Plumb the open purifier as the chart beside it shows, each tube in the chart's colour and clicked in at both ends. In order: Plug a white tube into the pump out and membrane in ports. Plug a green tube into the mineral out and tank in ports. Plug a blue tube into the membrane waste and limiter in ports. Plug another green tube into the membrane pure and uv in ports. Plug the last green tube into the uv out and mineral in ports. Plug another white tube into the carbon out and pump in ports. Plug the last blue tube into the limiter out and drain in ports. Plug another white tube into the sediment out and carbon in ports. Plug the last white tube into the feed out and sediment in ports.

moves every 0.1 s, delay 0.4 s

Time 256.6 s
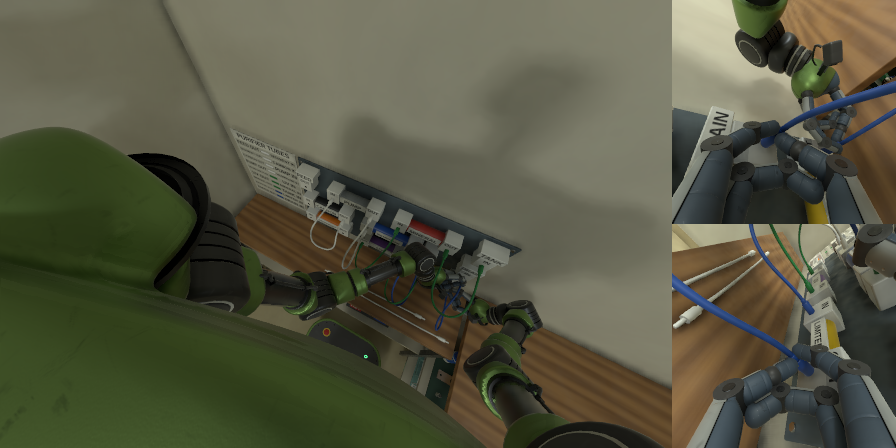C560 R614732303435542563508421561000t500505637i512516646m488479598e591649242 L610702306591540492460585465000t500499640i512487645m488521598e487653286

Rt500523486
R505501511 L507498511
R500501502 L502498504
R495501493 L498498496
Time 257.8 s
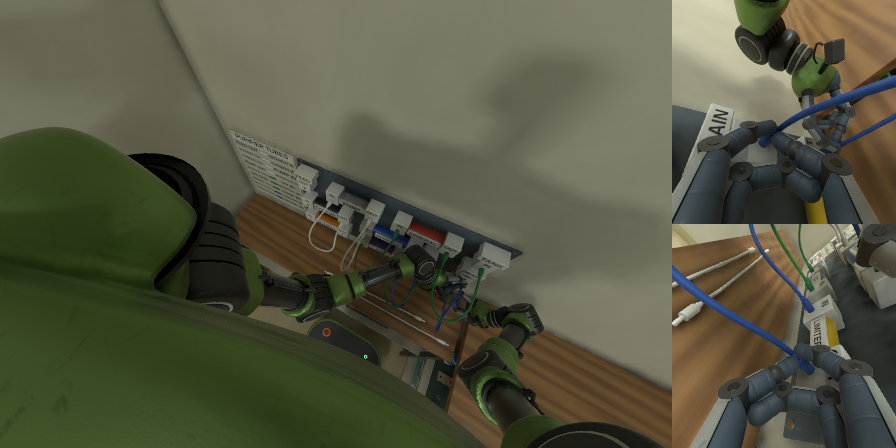C561 R613732299436543564508421561000t500507639i512519646m488481599e585651236 L608702302592540493461584464000t500496640i512484645m488520599e483654281

hold
hold
R498499500t500504497i500495498
Rt500484504i500521500
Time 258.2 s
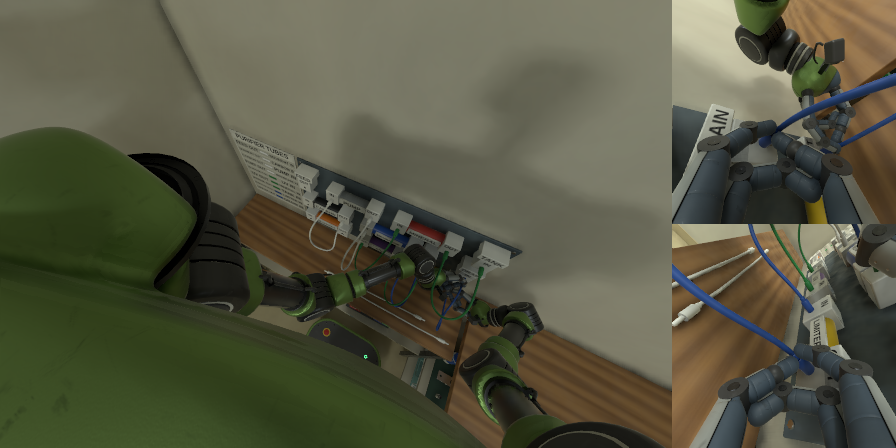C561 R613732299436543563508421561000t500507639i512519646m488481599e586651237 L608702303592540494461584464000t500496640i512484645m488520599e484654282

Rt500478505i500520499
Rt500474505i500521499
Rt500494501
Rt500509498i500500501
Rt500515498i500495501
Rt500511498i500494501
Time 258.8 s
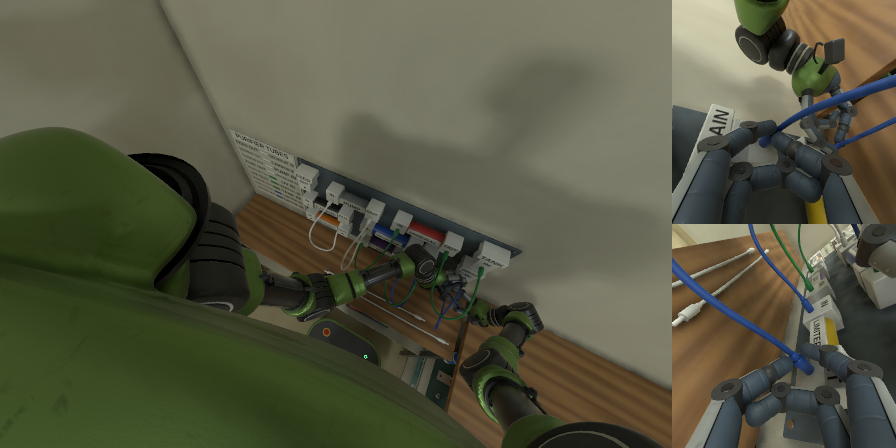C561 R613732300436543563508421561000t500491643i512534646m488479598e586651237 L608702303592540494461584464000t500496640i512484645m488520599e484654282

Rt500506499
Ri500498500
hold
hold
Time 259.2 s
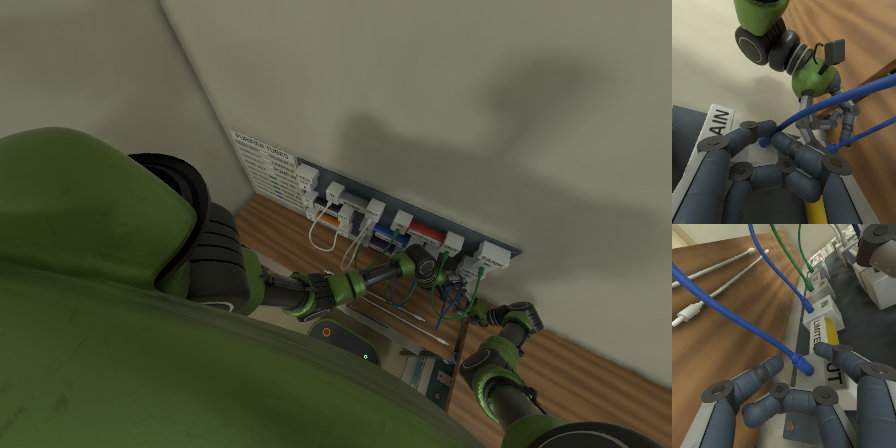C561 R613732300435543563508421561000t500496642i512537646m488478598e586651237 L608702302592540494461584464000t500496640i512484645m488520599e484654282

Lt500508502i500483500
Lt500512503i500481499
Lt500516504
Lt500514503i500481498
Lt500503501i500494500
Lt500493499i500500502
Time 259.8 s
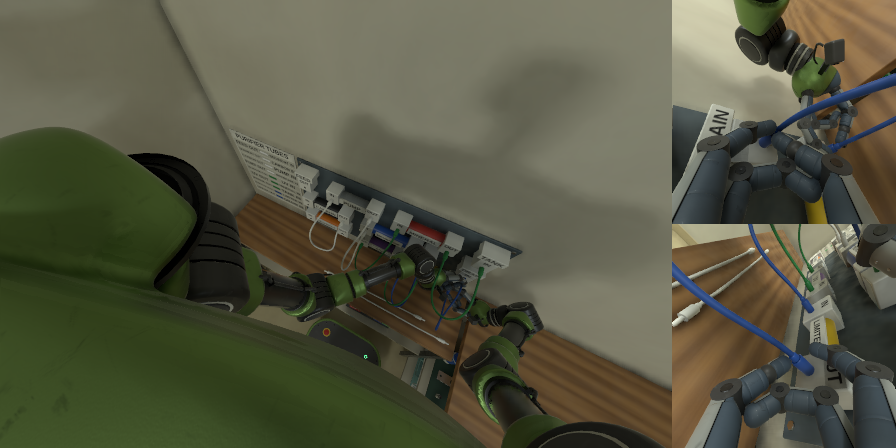C561 R613732299435543563508421561000t500499642i512535647m488479598e586651237 L609702303592540494461585464000t500498640i512480645m488520598e484654282

Lt500490498
Lt500492498i500504502
Lt500495499
Lt500495498
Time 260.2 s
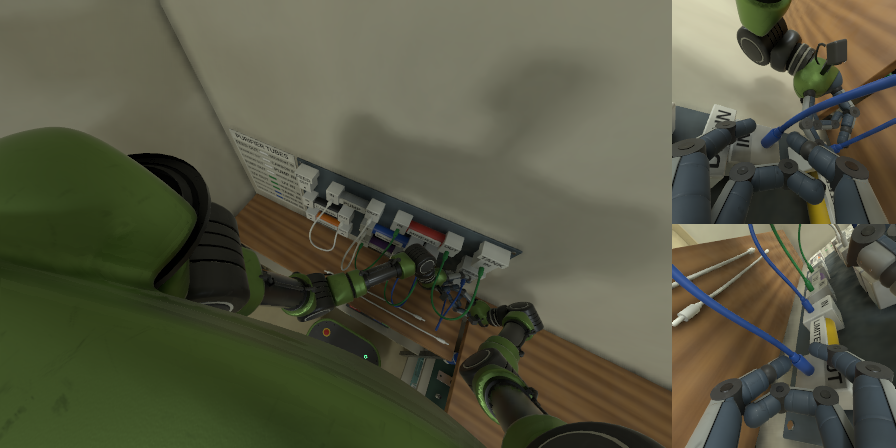C561 R613732299435543563508421561000t500499642i512535647m488479598e586651237 L609702303592539494461585464002t500511643i512461644m488522598e484654282

Lt500494498
Lt500493497
Lt500492497
Lt500493497
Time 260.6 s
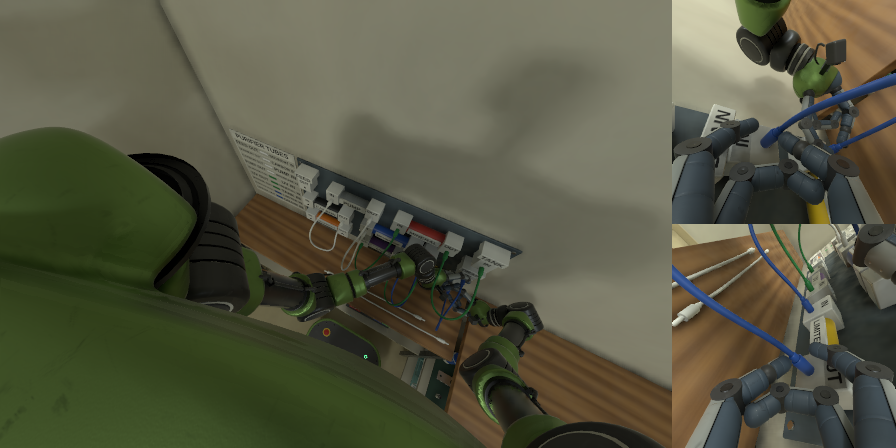C561 R613732299436543563508421561000t500499642i512535647m488479598e586651237 L609702303592539494461585464000t500502642i512465647m488521598e484654282

R499498499 L498497499t500495497
R501496494 L493495498t500497497
R502493487 L487492496t500499498
R499490477t500501499 L479491489t500501499
R495489469 L473491480t500502500
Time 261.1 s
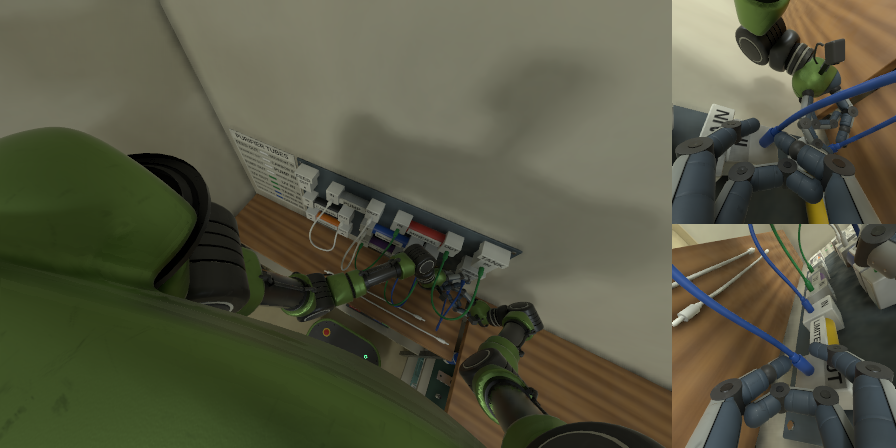C561 R613732299435543563508421561000t500499642i512535647m488479598e586651237 L608702302592539494461585464000t500498641i512466647m488521598e484654282

R486491460 L469493469t500502502
R480494454 L468495460
R474497449 L468497453
R471498447 L469498449
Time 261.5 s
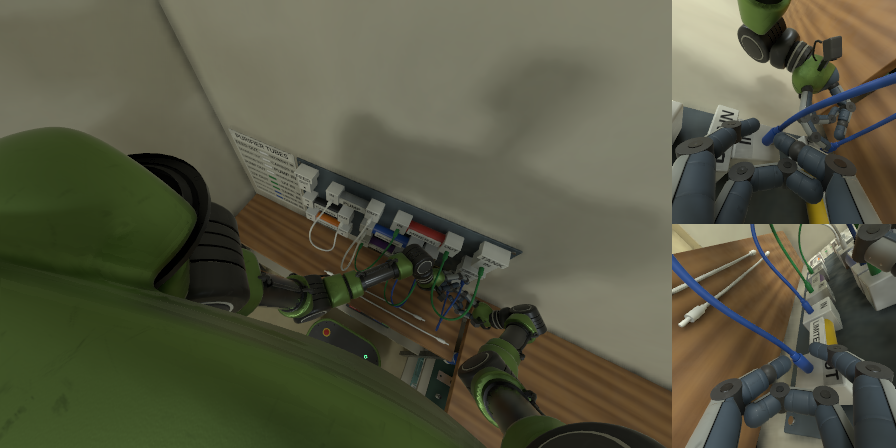C561 R613730295435543563508421561000t500499641i512535647m488479598e582653233 L605700301592539494461585464000t500498639i512466647m488521598e478655279

R469499446 L469499447
R469499447 L469500446
R471501450499501500500 L468501450499499500500
R475502454497501499500 L468502455499498501500
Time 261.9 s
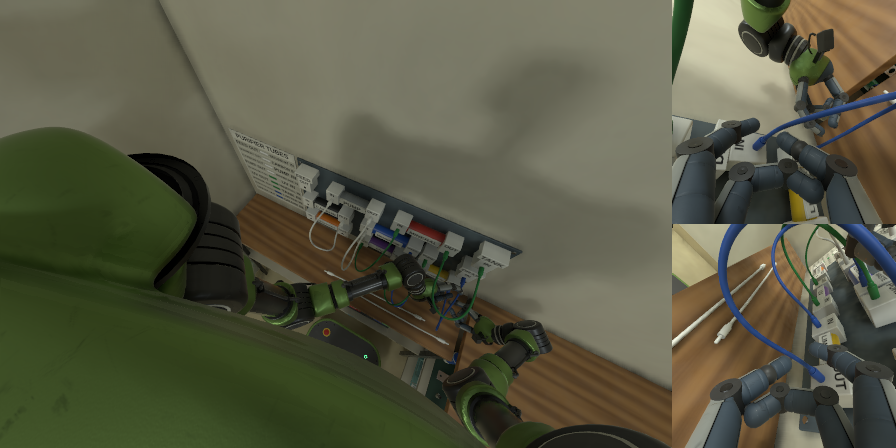C560 R607728279436543563508421561000t500499641i512535647m488479598e571656225 L595699287592540494461585464000t500501641i512466647m488521598e467658274

R482506462493503497500 L467506466499496503500
R490510471490505495500 L467509476499493505500
R498514482486507493500 L466514489499490507500
R504517491483509491500 L466516498498487508500
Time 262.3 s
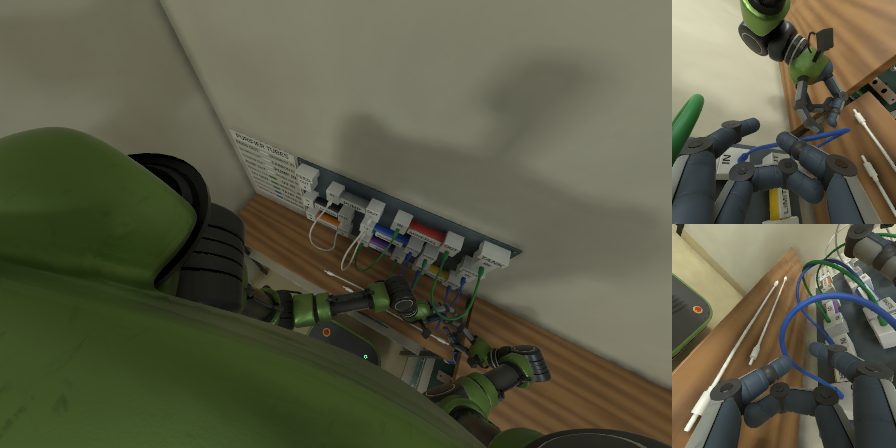C560 R600728265436543564508422561000t500499641i512535647m488479598e558658219 L587699273592540494461585463000t500501641i512466647m488521598e455658272

R507519498480510490500 L465519505498485509500
R508520502479511489500 L465520507498484510500
R507520503479512489500 L465521508498484510500
R505519504479512488500 L465521509498484510500
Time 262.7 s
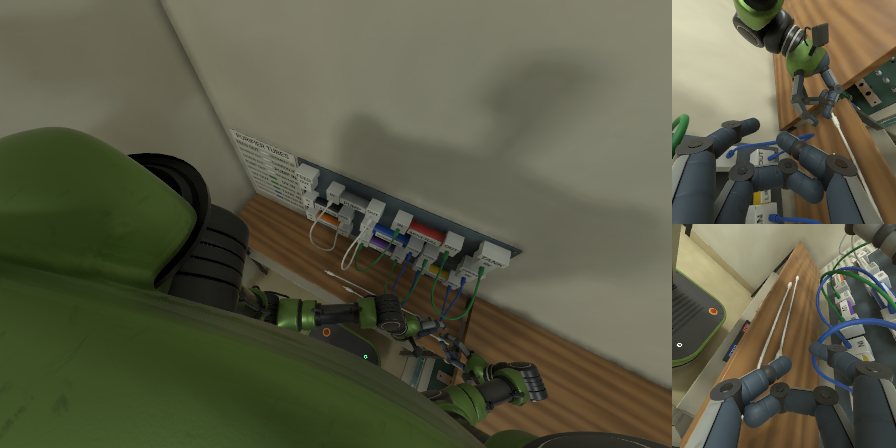C560 R597732257442553562508428569000t500499641i512535647m488479598e552658218 L577702266589545501460582459000t500501641i512466647m488521598e447657272

R504518504480512488500 L465521509498483510500
R503517504480512488500 L464521509498483510500
R501516502481512488500 L464521509499483510500
R499514501481513487500 L464521510499483510500
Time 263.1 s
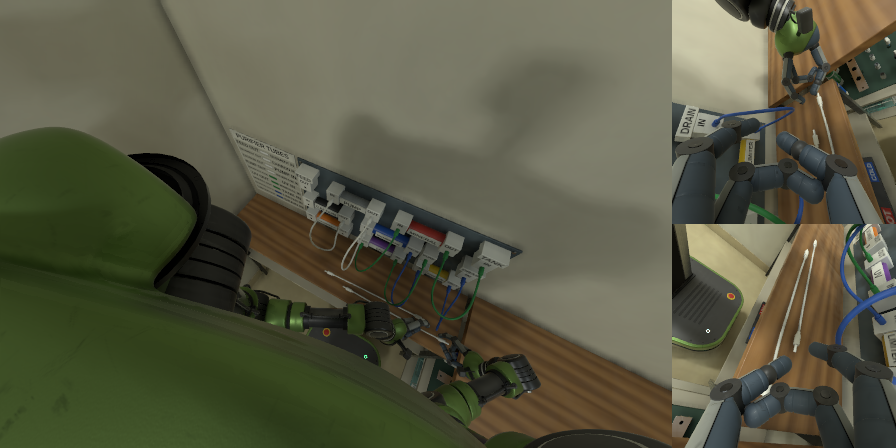C560 R600739257456572554510444582000t500499641i512535647m488479598e549658217 L566709268583554514459577451000t500501641i512466647m488521598e440656273

R497513500482513487500 L465521510499482510500
R496511499483514486500 L466522511499482511500
R493509497485515485500 L467523512499481510500
R490507496487516485500 L469523514499481510500
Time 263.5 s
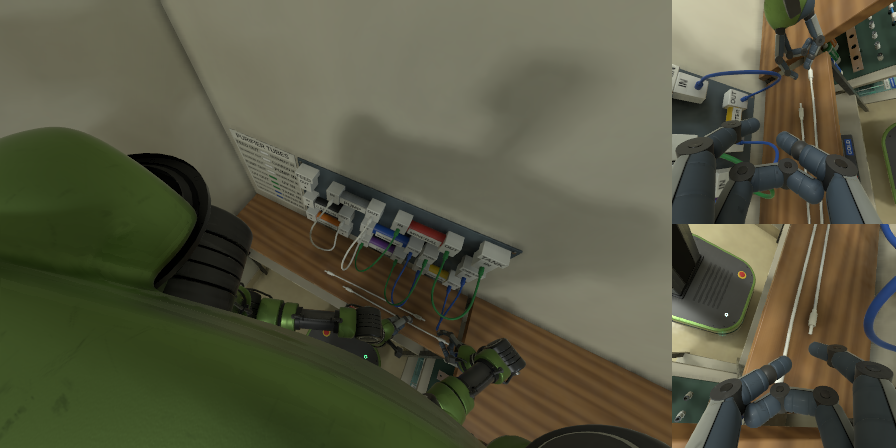C560 R601745257472587541515462591000t500499641i512535647m488479598e547658215 L555716272573563528461571442000t500501641i512466647m488521598e436655274

R485506494490516484500 L470523515499481510500
R481505493493517483500 L472523517499482510500
R479506491498517483500 L474522518499482510500
R480505491502518483500 L476522518500482510500
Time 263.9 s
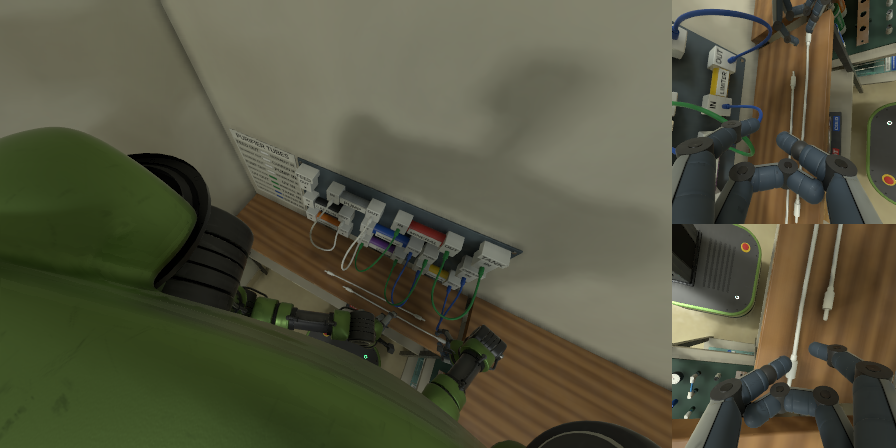C560 R601748257492596527524476594000t500499641i512535647m488479598e545657211 L544723276559570540466566434000t500501641i512466647m488521598e433655275

R484504491505519484500 L476522518500481510500
R489503493507520485500 L477523518500481510500
R495502495509521487500 L477523519500481510500
R500501496510522488500 L477523520500481510500
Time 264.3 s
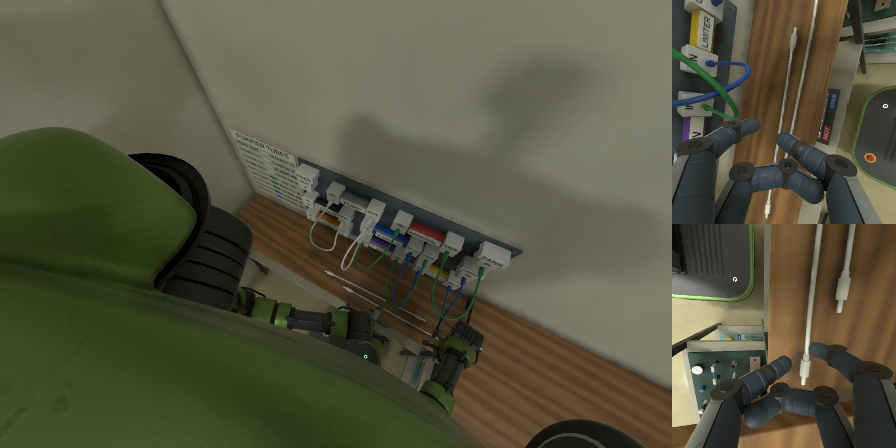C560 R596750255513597519537477590000t500499641i512535647m488479598e540655202 L535730281542576549473562427000t500501641i512466647m488521598e434655274

R504500498511522490500 L477523521500480510500
R506499499511522491500 L477523521500480510500
R507499500510522491500 L478523521500480510500
R509499502510522492500 L479522521500481510500
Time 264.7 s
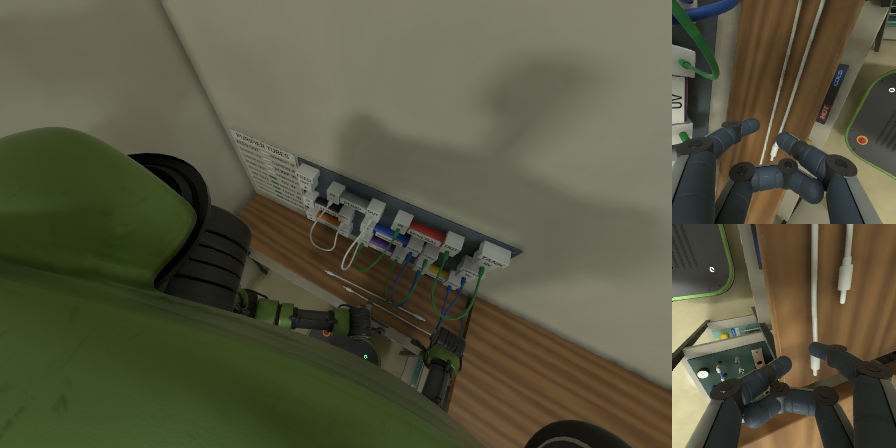C560 R593751253535591521552463577000t500499641i512535647m488479598e536653195 L527738288521580556483560422000t500501641i512466647m488521598e437656273

R511499507509519493500 L483520523501483509500
R512500511507516494500 L489517524501485508500
R512502515505511496500 L495515524501489506500
R511504517503508497500 L501513522500493504500
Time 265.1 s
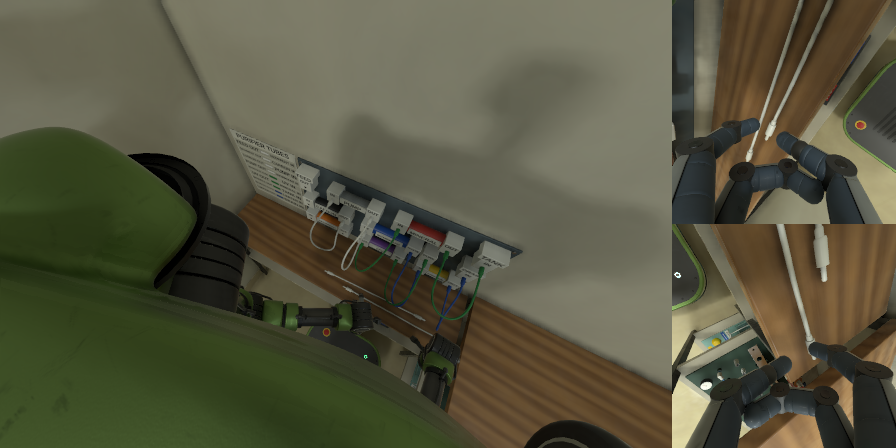C560 R596751253549585521564449558000t500499641i512535647m488479598e535652192 L519746295499581558493558419000t500501641i512466647m488521598e442657271

R510506515 L504512518
R506508511 L504510513
L503507507
hold
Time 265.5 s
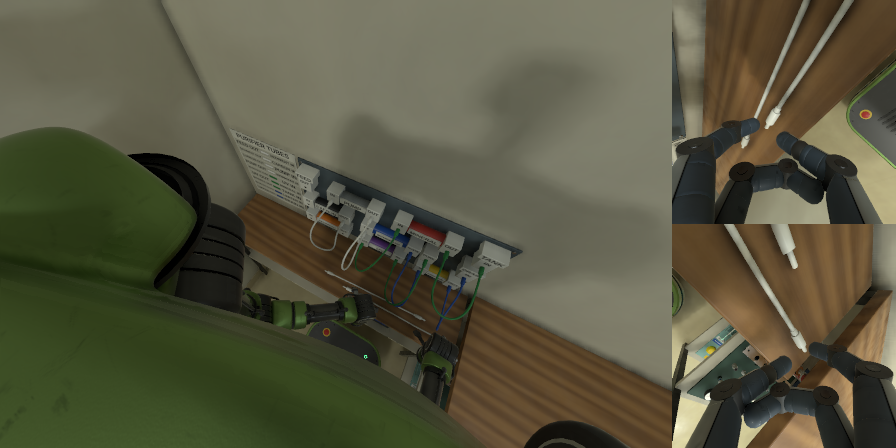C560 R599751256556581518568443545000t500499641i512535647m488479598e537653193 L516750302486580558500558419000t500501641i512466647m488521598e449658270

R500501501
R500500500
hold
hold
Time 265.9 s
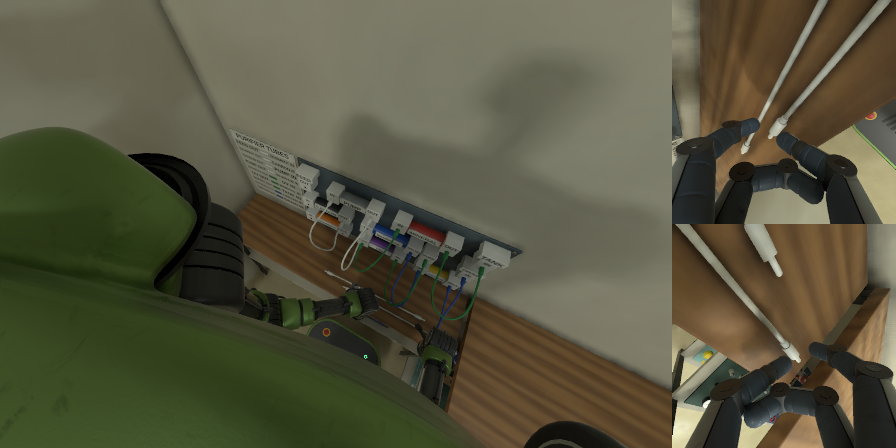C560 R601754259557580517569442542000t500499641i512535647m488479598e539654196 L517754306484580557501558419000t500501641i512466647m488521598e452658270

hold
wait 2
L500500500
hold
hold
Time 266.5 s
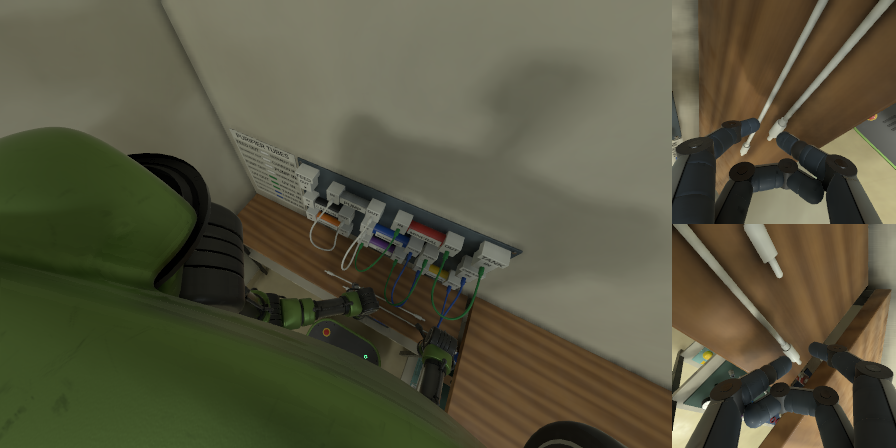C560 R601754259557580518569442543000t500500641i512535647m488479598e540654196 L518754306484580557501558419000t500501641i512466647m488521598e452658271

Rt500504498
hold
Rt500504498
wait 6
Lt500495497
hold
hold
Lt500498499
hold
hold
hold
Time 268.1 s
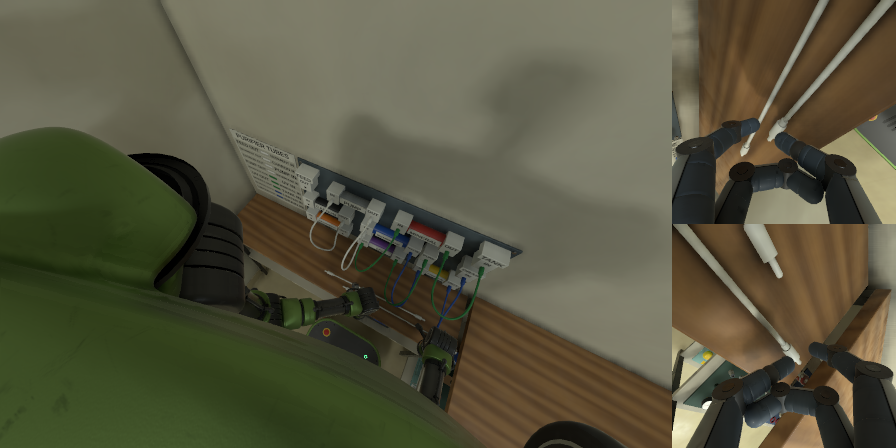C560 R601754259557580518569442543000t500502639i512535647m488479598e540654196 L518754306484580557501558419000t500497639i512466647m488521598e452658271

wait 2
R501505500 L500504500
R502509501 L500509500500499499500
R502513501 L500512500
R501514501501500500500 L500513500
R500513500 L500512500
R500510500 L500511500
R500506500
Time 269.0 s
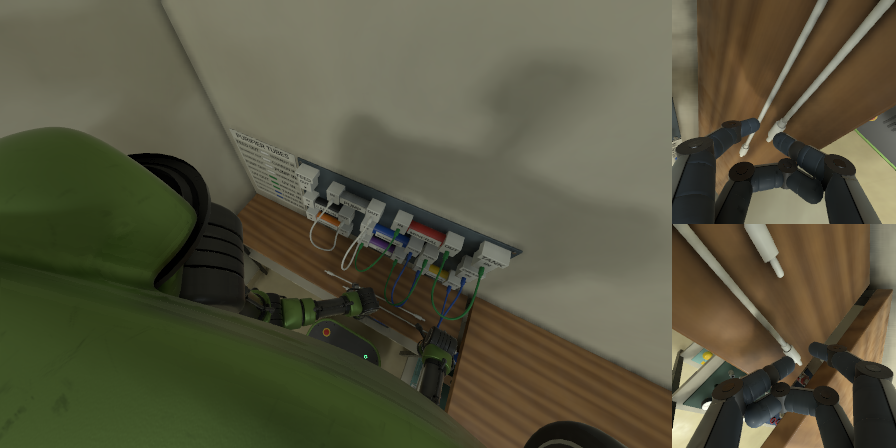C560 R602755260557580518569442542000t500502639i512535647m488479598e541655198 L518755306484580557501558419000t500497639i512466647m488521598e454658271

hold
R500502499t500501500 Lt500499500
Rt500501500 L499501500
Rt500501501
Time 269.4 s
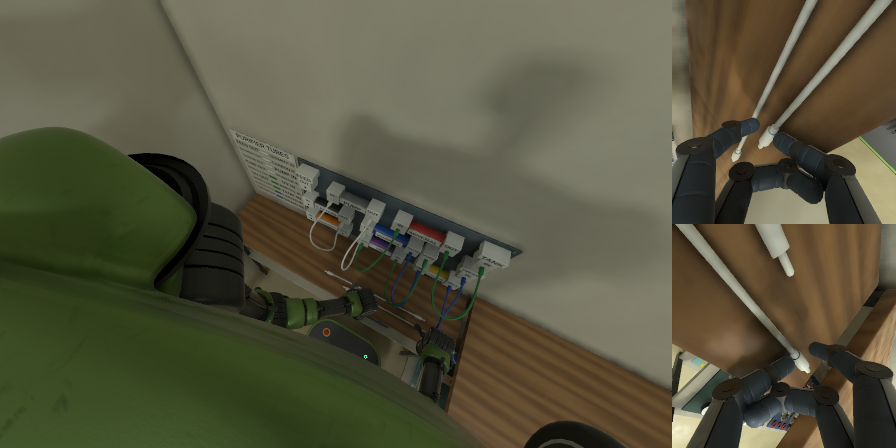C560 R602759260557580518569441542000t500503639i512535647m488479598e541655199 L518759306484580557502558419000t500497639i512466647m488521598e456658271

Lt500500501
Rt500501500i500491500
Rt500499501i500481501 Lt500501502
Rt500502498i500476497 Lt500502502
Rt500503497i500475495
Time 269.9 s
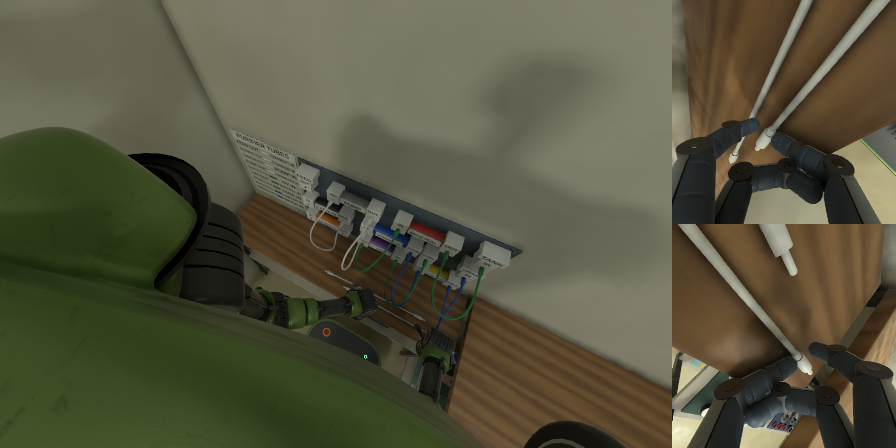C560 R602760260557580518569441542000t500505638i512535647m488480598e542655200 L518760306484580557502558419000t500496638i512466647m488520598e456658272

Rt500505496i500472489 Lt500503501
Rt500507495i500471487
Rt500509494i500471486 Lt500503501
Rt500511494 Lt500503501
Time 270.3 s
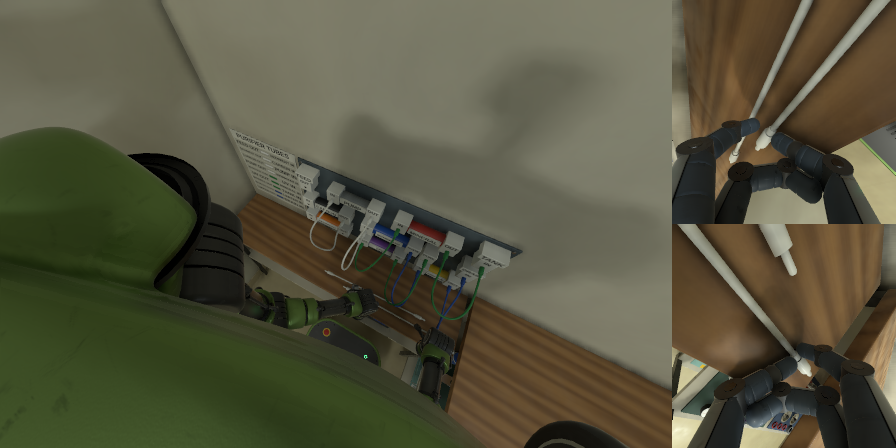C560 R602760260557580519569441542000t500505638i512520647m488480598e542655200 L518759306485580557502558419000t500496639i512466647m488520598e456658272

Rt500512493 Lt500504502
Rt500514493
Rt500515492i500471486 Lt500503503
Lt500503504
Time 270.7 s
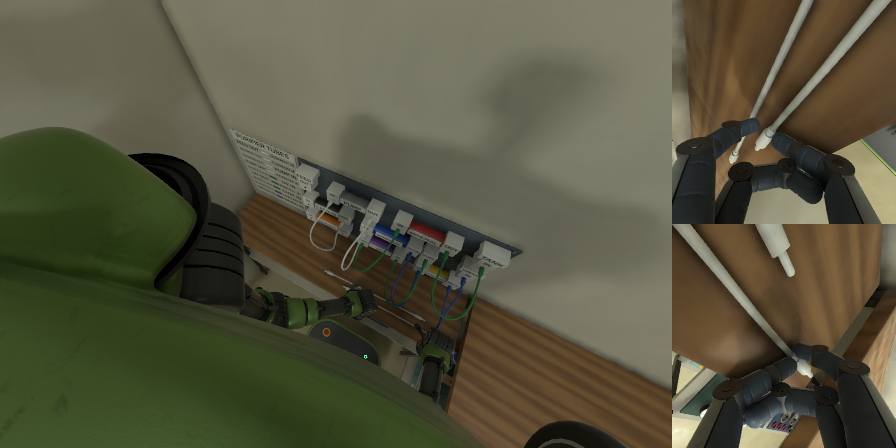C560 R602760260557580519569441542000t500505637i512518647m488479598e542655200 L518760306484580557502558419000t500496638i512466647m488521598e456658271

hold
Lt500503504
Lt500503503
Lt500505503i500510500
Lt500505502i500521500
